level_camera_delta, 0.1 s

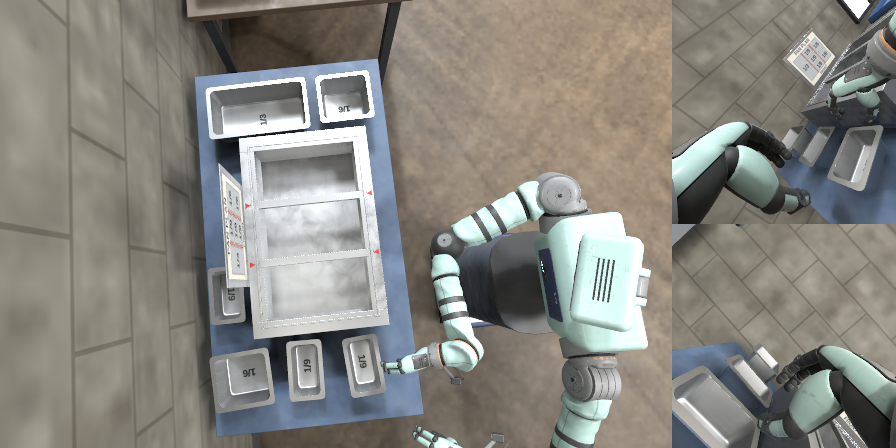R 154 1167 -222, -51 85 -10, -83 -52 -18, 38, tips 13 14 104, 18 65 105, 3 65 105. L 225 1086 -372, -36 93 12, 88 38 -30, 37, tips 12 -14 105, 18 -64 106, 4 -65 106. Base. Camera 1349, 0 99 14, 100 0 0

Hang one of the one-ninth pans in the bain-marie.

R493539484498502501501t500500500i499500500m500499500 L500500500500500500499t500500500i500500500m500500500 B500500500
